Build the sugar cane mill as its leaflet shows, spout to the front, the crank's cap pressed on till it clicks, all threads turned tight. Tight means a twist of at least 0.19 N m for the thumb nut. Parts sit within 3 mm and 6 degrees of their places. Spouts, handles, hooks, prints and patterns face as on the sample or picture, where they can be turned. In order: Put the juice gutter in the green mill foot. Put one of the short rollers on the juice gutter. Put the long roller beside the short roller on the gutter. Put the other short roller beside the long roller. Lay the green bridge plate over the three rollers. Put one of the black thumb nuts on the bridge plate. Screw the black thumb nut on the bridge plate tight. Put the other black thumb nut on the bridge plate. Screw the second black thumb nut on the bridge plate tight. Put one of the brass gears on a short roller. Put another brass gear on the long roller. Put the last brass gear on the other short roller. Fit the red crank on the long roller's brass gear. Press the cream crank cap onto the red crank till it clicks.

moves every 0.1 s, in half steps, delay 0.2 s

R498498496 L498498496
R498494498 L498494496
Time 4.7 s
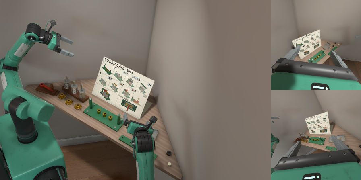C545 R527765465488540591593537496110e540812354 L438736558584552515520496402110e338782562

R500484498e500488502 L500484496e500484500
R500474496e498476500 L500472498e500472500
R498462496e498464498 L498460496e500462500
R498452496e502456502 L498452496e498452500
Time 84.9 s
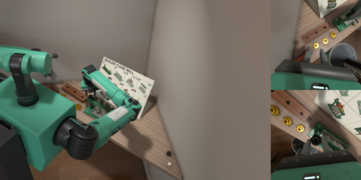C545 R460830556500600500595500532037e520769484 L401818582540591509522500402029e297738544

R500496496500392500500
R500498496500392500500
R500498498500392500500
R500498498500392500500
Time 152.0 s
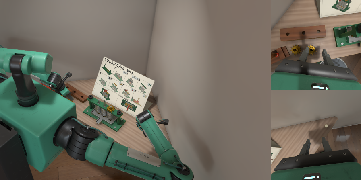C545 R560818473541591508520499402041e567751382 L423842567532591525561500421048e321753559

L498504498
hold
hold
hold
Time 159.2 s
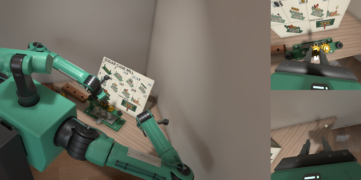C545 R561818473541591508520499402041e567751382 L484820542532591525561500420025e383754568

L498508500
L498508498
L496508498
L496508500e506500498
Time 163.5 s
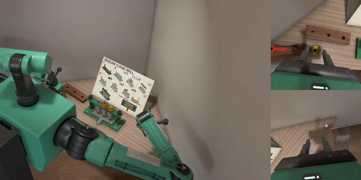C545 R560818473541591507520499402041e567751382 L407846581523591534581501441048e313750555

L498498498
L498502498
L500516498
L500530498498502500500
L500532498
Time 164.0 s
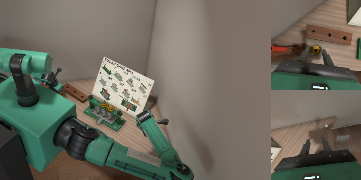C545 R560818473541591507520499402041e567751382 L407846581523591534581501442048e313751555

L500528498
L498516498
hold
hold
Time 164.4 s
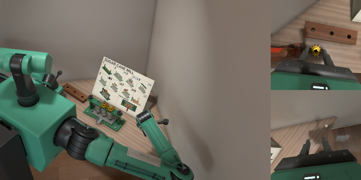C545 R560818473541591507520499402041e567751382 L408853581523592533581500441048e315754555

L500498498500500500460
L500498498500500500460
L500498498500500500465
hold
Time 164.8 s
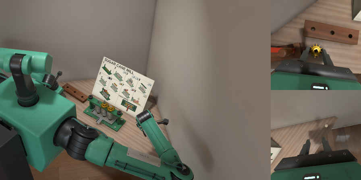C545 R560818473541591507520499402041e567751382 L407854581523592533581500441035e315754555

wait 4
L500498498
hold
hold
hold
L500480496
L504458494
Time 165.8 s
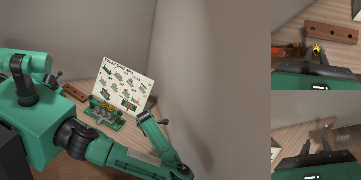C545 R560818473541591507520499402041e567751382 L408854581523592533581500441025e316754556

L514434491500502500500e496474504
L529418483500504500500e504472508
L545420474500504500500e515478515
L560428469500506500500e533488522
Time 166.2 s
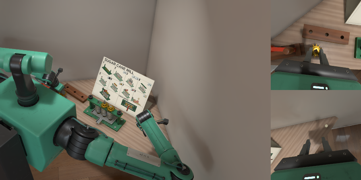C545 R560818473541591507520499402041e567751382 L410843580524592532580500440025e314751555

L570438465500508500500e547496526
L574446461500508500500e559500529
L578454458500508498500e567498531
L580460456500508498500e575498532
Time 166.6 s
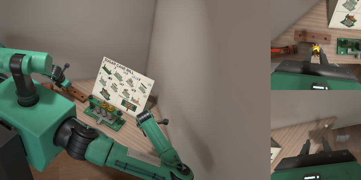C545 R560818473541591507520499402041e567751382 L424829573525592531577500436025e320748560

L580464456500508500500
L582466456502508500500
L584470456500510500500
L584472456500510498500e591502516
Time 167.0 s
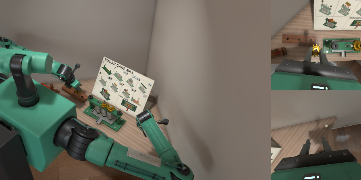C545 R560818473541591507520499402041e567751382 L442820564527592530573500432025e336748566

L584474456500508498500e596498513
L582480456500508500500e596500509
L574490459500508500500e586508502
L562500465500508498500e570510497
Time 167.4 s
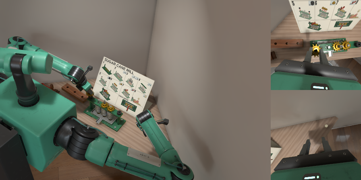C545 R560818473541591507520499402041e567751382 L462815554529592528568500427025e356748570

L537512478e544512496
L514520491
L500514498
hold
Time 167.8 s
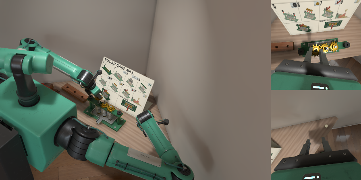C545 R561818472540591508520499402041e567751382 L474816548531591527565500424025e372750570

hold
hold
hold
L498502500500502500500
L498506500
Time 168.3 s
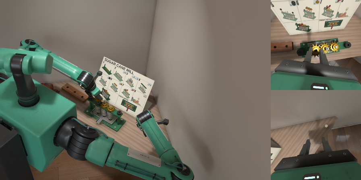C545 R561818472541591508520499402041e567751382 L474818548531591527565500424025e372751570

L496508500
L496508500
L498508500
L498508500
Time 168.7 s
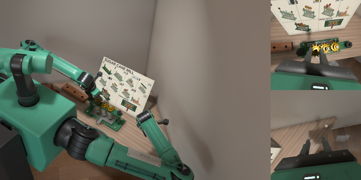C545 R561818473541591507520499402041e567751382 L474820548531591526564500423025e372752570

L498510500
L498510500
L496508498
L496508498
